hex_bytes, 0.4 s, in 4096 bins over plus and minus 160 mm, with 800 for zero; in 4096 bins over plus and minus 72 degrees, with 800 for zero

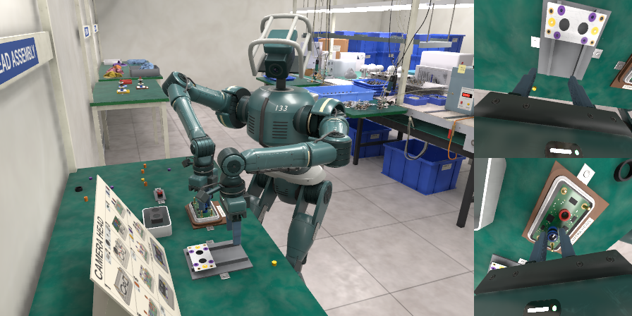R -111 583 1074, 0 100 0, 47 0 88, 24. L -11 539 835, 2 100 0, -25 1 97, 63. Base. Camera 1434, 0 36 93, 100 0 0

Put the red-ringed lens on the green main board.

89381C6A9800802678B808008008008008008006CC800800800
